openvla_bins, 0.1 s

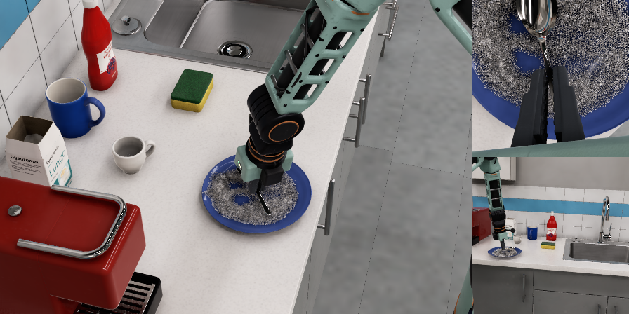R 35 64 1419, -12 58 81, 92 -24 30, 6. Camera 1074, -2 -70 -71

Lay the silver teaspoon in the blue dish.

128 128 129 128 128 128 0
